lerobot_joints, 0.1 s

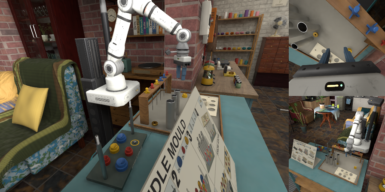R joints 1 17 109 -2 55 139, 531 -11 183, -2 -3 -100, -65 76 -1, 45. Torso joints 502. Base. Camera 667 -841 416, -38 84 -39, 92 40 -5
{"j1.pos": 0.7, "j2.pos": 17.0, "j3.pos": 109.0, "j4.pos": -1.8, "j5.pos": 54.9, "j6.pos": 139.5, "grip.pos": 41, "t1.pos": 501.6, "forward.pos": 0.0, "left.pos": 0.0, "turn_left.pos": 0.0}

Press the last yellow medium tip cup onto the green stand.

{"j1.pos": -5.5, "j2.pos": 18.8, "j3.pos": 107.6, "j4.pos": -0.5, "j5.pos": 54.2, "j6.pos": 145.9, "grip.pos": 41, "t1.pos": 501.6, "forward.pos": 0.2, "left.pos": 0.0, "turn_left.pos": 0.0}
